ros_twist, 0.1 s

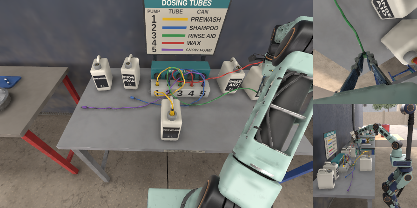R 552 -379 937, -7 -19 -98, 91 -41 1, 14. Base. Camera -2 137 1450, 66 2 -75, 3 -100 0

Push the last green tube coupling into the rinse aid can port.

twist: {linear: {x: 0.017, y: 0.012, z: 0.078}, angular: {x: 0.37, y: -0.28, z: -0.64}}
gripper: {position: 0.000}
cmd_vel: {linear: {x: 0.000, y: 0.000}, angular: {z: 0.00}}
